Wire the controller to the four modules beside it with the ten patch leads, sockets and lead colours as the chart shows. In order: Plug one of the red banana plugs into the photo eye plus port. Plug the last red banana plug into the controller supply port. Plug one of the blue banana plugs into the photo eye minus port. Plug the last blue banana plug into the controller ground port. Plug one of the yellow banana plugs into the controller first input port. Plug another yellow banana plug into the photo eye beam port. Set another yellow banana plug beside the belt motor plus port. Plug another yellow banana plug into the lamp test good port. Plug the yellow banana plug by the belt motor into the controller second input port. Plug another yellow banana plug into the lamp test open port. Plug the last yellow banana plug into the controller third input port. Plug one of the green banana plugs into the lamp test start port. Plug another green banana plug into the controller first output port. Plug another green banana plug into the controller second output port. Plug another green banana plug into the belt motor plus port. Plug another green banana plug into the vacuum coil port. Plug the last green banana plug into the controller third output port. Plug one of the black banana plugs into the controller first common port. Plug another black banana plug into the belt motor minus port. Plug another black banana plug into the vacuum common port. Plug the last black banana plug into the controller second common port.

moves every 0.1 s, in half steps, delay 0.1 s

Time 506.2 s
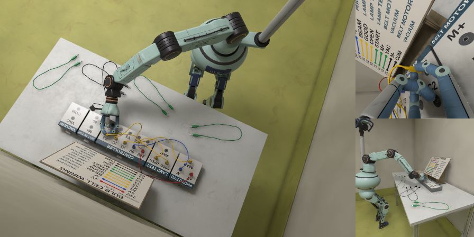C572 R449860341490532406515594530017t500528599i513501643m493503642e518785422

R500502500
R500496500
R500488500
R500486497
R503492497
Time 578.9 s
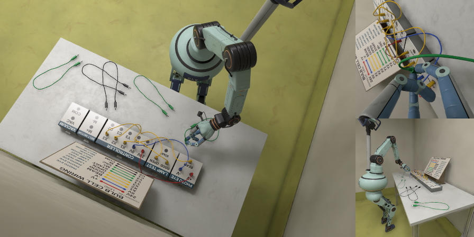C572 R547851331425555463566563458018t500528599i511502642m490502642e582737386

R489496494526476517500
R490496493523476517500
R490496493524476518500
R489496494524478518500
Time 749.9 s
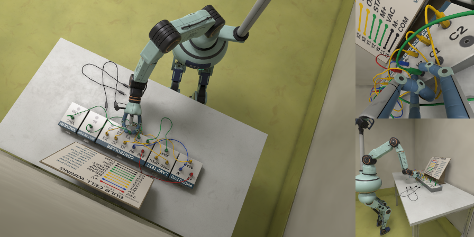C572 R476862343487542410504591542027t500527599i517509646m483509646e513755414

R500496500501500499500t500501502
R499474499507500496500t500501502
R497452497511502494500t500500502
R499464499508502497500t500500501
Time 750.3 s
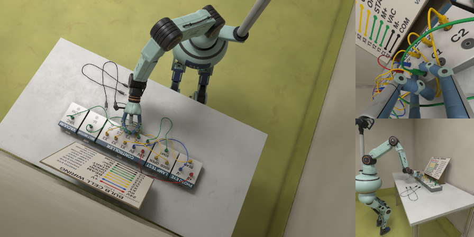C572 R475857343487546412507589546029t500528602i517509646m483509647e516750416

R501486499
hold
hold
Ri494497500m507497500
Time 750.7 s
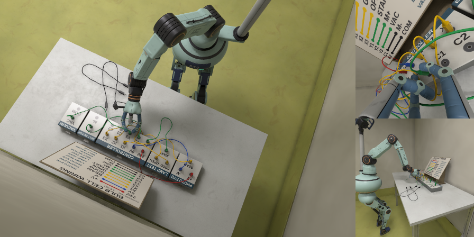C572 R476855343487547413507588547029t500528602i517509646m483509647e517748417

Ri493496500m508496499
Ri492496499m509496498
Ri491495497m509495497
hold
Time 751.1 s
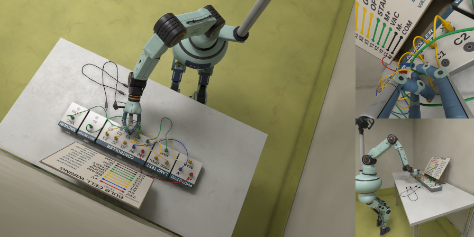C572 R476855343487547413507588547018t500528602i510506646m490505646e517748417

Ri490494496m509495496
Rm511495496
Rt500500499m512495494
Rm514496493
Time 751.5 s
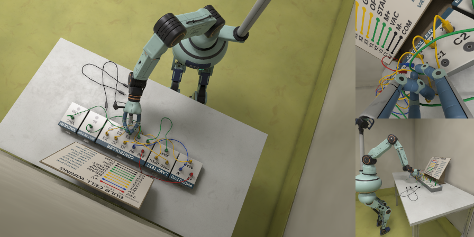C572 R476855343487547413507588547015t500528602i509504647m492503647e517748417

Rt500500501m515496492
Rt500500501m516497491
hold
R500500500
R500510500
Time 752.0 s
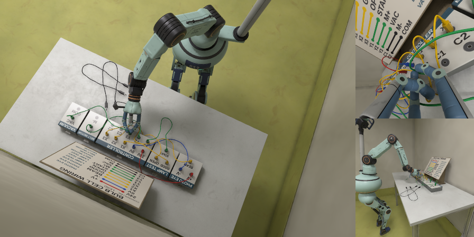C572 R476855343487547413507588547015t500528603i510504647m493503646e517748417

R499518501
R499522501
R499524501501500499500t500499498m504503499
R500526500m506509499
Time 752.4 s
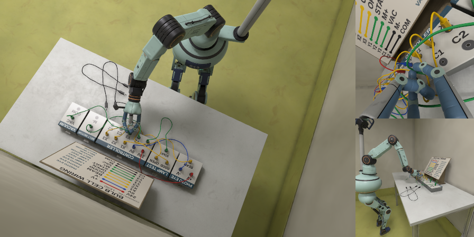C572 R476858343487547413507588546015t500528602i510497646m494496644e516750416

R500524500t500500499m505510500
R500522503t500500501m506510500
R500518503t500501502m506509501
R500512503t500500501m507509501
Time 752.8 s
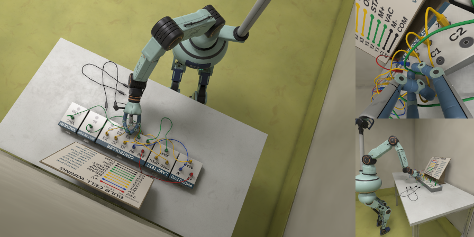C572 R476860344487547413507588546016t500528601i509495645m491495643e515752415

hold
hold
R499492499
R500476497
R500480497
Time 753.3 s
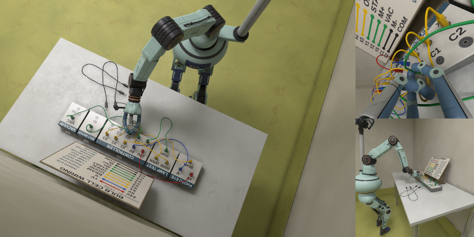C572 R476859344487547413507588547015t500528602i509497646m491498645e515751416

Rt500500499m509502496
Rm513498493
Rm514497493
Rt500500501
R499498501
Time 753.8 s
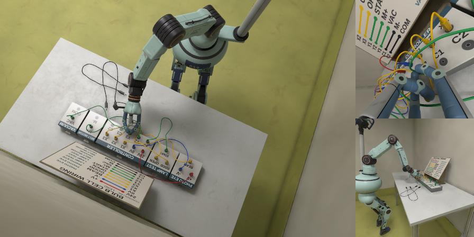C572 R476857343487548413508588547016t500528601i509504647m492505647e516749417

R497496503t500500498i490495495m512498494
hold
hold
hold
Ri506503500m494503500
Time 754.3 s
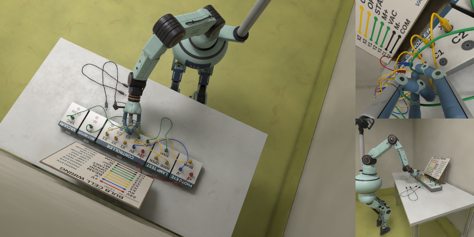C572 R476857344487548413508588547016t500528599i509505648m492505647e516749417

Rt500500501
R499498501i506503500m494504500
Rt500500502i507504500m494504499
Rt500500502i506504500m493504500
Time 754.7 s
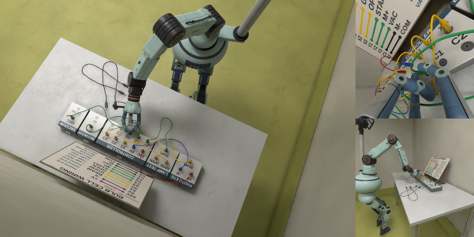C572 R475856344487548413508588547025t500528600i514507648m486509647e516749417

hold
Ri502502499
Rm499500500
hold
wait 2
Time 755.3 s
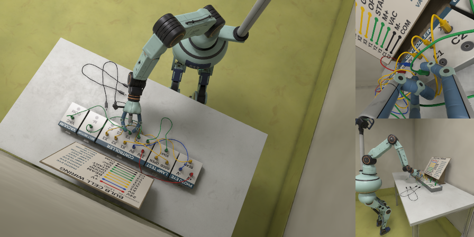C572 R475856344487548413508588547033t500528602i519511646m480512646e516749417

hold
R501502499
hold
hold
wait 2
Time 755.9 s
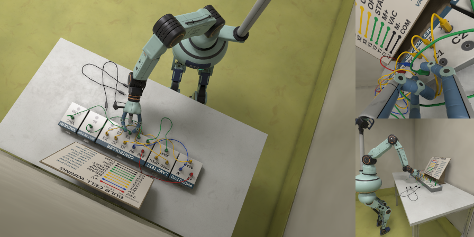C572 R475857344487548413508588547033t500528602i519511646m480512646e516749417

R503484528
R508470555501498501500
R508468558503494508500
R508474547506488517500
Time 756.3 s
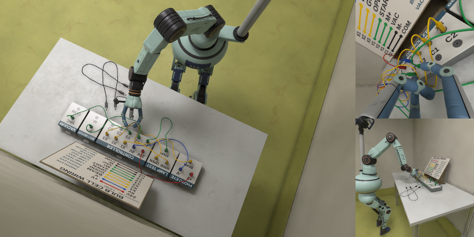C572 R476852351487548413506588548033t500528602i519511646m480512646e517745420

R505482532507482524500
R502488521509480528500
R499494518509480531500
R496496518509478531500
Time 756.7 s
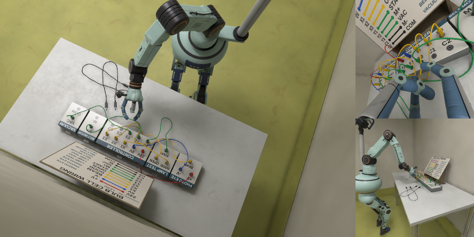C572 R477849358489551415482584552033t500528602i519511646m480512646e519739426

R493500518510478530500
R490502519510478530500
R490502516510478530500
R490502516510478530500
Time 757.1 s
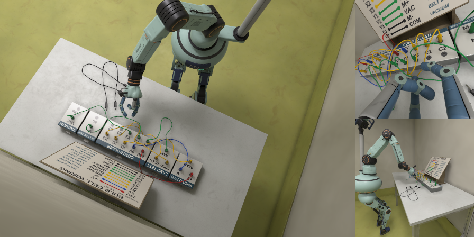C572 R476849362490555417456572553033t500528602i519511646m480512646e519738428

R490504516507476530500
R489504514507476530500
R489504514509476528500
R489504514509476528500
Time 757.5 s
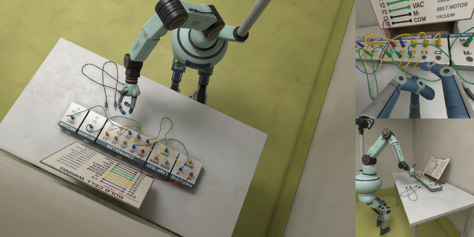C572 R473850366492558419432556547033t500528602i519511646m480512646e518737430

R489506514509476528500
R490506513509476528500
R490504513509474528500
R489504511507474527500
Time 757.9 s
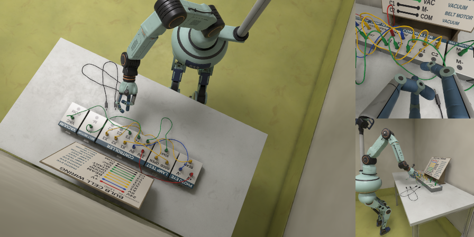C572 R471851369494562422414536535033t500528602i519511646m480512646e517737431

R489506511507474527500
R490506513507474527500
R490506513507474527500
R489506511507474527500
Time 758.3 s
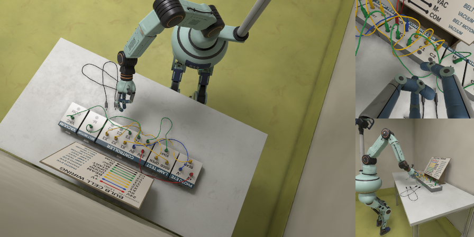C572 R469852372496565424403515518033t500528602i519511646m480512646e515738432

R489506511506474525500
R489506511506472525500
R489506511506472525500
R489506511506472525500
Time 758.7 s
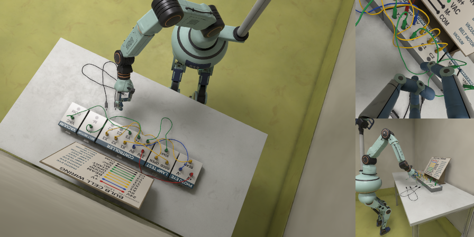C572 R467854374498568427400494498033t500528602i519511646m480512646e514739433

R492506511506472525500
R489506511506472525500
R489506511507472524500
R489506511507472524500
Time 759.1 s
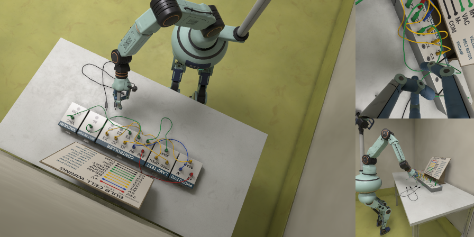C572 R464855377499571430406476476033t500528602i519511646m480512646e512739434

R490506513506470525500
R490506513505470524500
R489506511506470523500
R489506511506470523500
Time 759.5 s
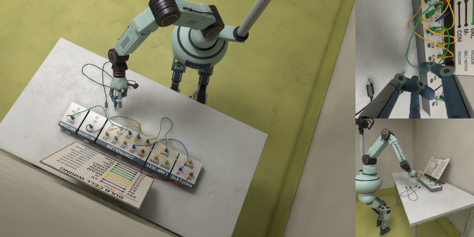C572 R462857380501574433420461455033t500528602i519511646m480512646e511740435

R489506511503470523500
R489508511505470521500
R489508511505470521500
R489508511503470523500
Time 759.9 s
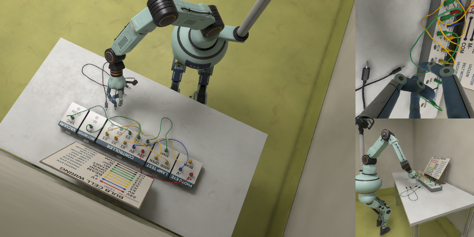C572 R459859383503577437443449435033t500528602i519511646m480512646e509742436

R487508513503468523500
R487508513505468521500
R487508513505468521500
R489508514503468520500
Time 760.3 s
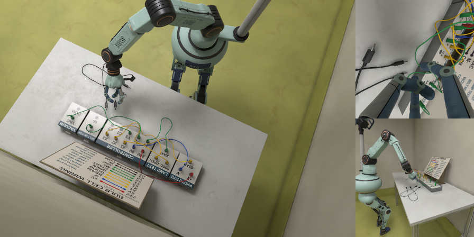C572 R457860385505580440467444424033t500528602i519511646m480512646e507743436

R487510513503468520500
R487512513503468520500
R490514510503468520500
R494520506503470520500
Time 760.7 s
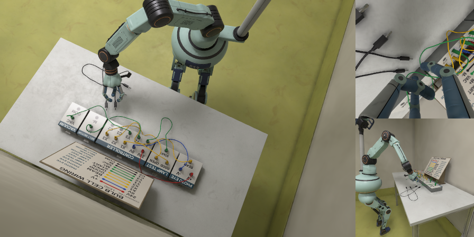C572 R454863388507582443495443418033t500528602i519511646m480512646e505745437

R499532504502480513500
R499538501501490504500
R500524500
R501508499
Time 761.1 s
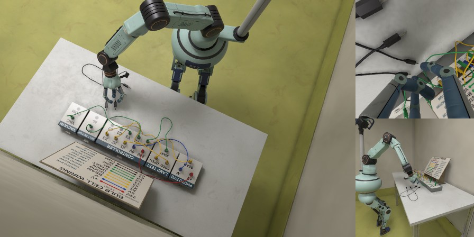C572 R454870389509583445511445417033t500528602i519511646m480512646e502750436

hold
hold
R500522500500506500500
R499542499500510500500
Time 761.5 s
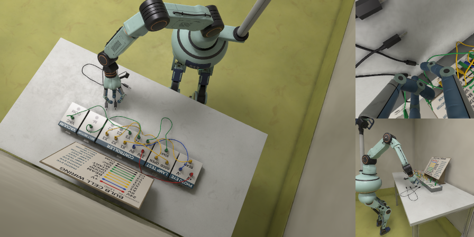C572 R454870389508583445510444417033t500528602i519511646m480512646e502750435

R499542499
R500530497
R500516497500502503500
R500506500
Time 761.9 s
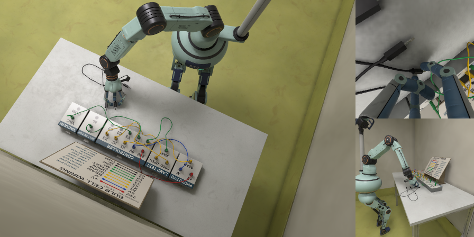C572 R454878388506583445507445417033t500528602i519511646m480512646e499755434

R501500501500500500500
hold
hold
Ri494496501m506496501
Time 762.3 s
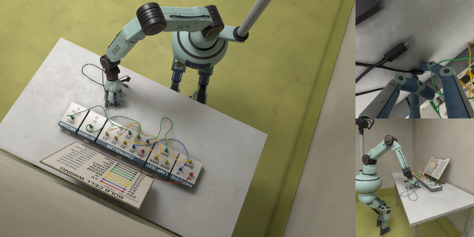C572 R454879388505583445506445417033t500528602i519511646m480512646e499755434

Ri487492494m513492494
Ri487492493m513492493
R500502500i487493493m513492493
Ri487494492m513493492
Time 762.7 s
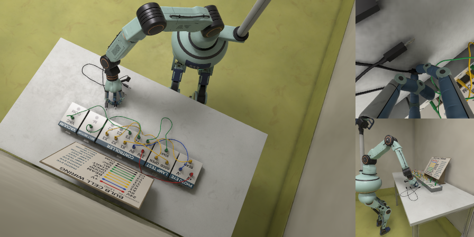C572 R454879388505583445507444417019t500528602i511504643m488505643e499755434

Ri486496492m513495492
hold
Rt500500498i486498492
Rt500499497
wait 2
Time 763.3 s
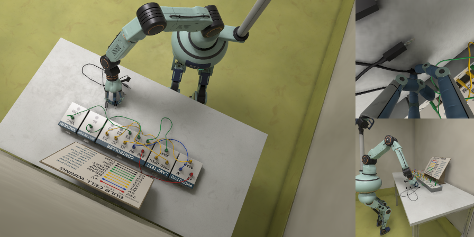C572 R454878388505583445507444417018t500528600i510503642m489504642e499755434

R500488500
R500472500
R499460499
R499458499
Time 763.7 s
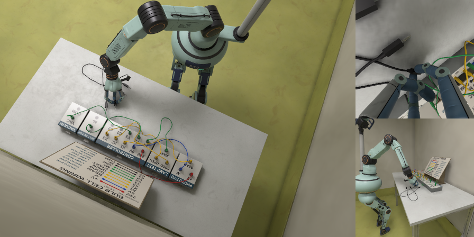C572 R454873388505583445507444417017t500527599i510502642m488502642e501752435

R499474501
hold
hold
hold
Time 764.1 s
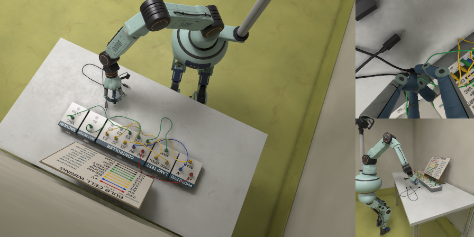C572 R454870388505583445507445417017t500527599i510502642m488502642e502750435

R504496493498514490500
R507494487496526482500
R507492484495530479500
R507494484495530479500
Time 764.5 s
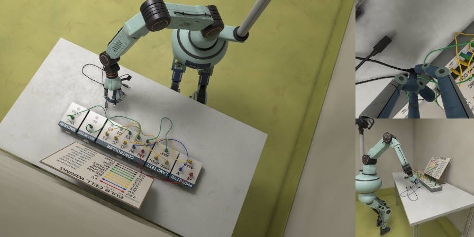C572 R454869386505582442491443418017t500527599i510502642m488502642e503749435

R508494486495530479500
R508494486495530479500
R507492487497530477500
R507492487495530476500
